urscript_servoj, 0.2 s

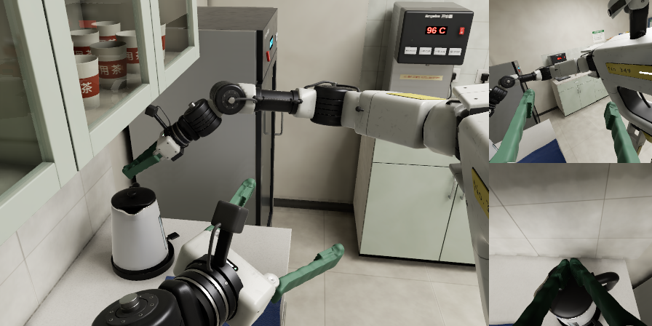R joints 98 45 -72 69 -43 -16 -92, 856 -390 290, 79 16 -59, 21 -98 1, 0. L joints 81 43 -33 107 -60 55 -131, 411 106 511, -42 -91 -7, -84 41 -36, 124. Torso joints 544. Camera 391 569 831, 14 -88 -45, -99 -16 -1
servoj([1.7172, 0.7790, -1.2594, 1.1998, -0.7539, -0.2746, -1.6028]) # right
rq_move(255) # right
servoj([1.4183, 0.7548, -0.5841, 1.8737, -1.0414, 0.9679, -2.2813]) # left
rq_move(0) # left
set_torso([0.544])

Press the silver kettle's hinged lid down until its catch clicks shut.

servoj([1.6999, 0.7832, -1.2921, 1.2621, -0.7213, -0.3082, -1.5601]) # right
servoj([1.4175, 0.7550, -0.5850, 1.8733, -1.0415, 0.9678, -2.2824]) # left
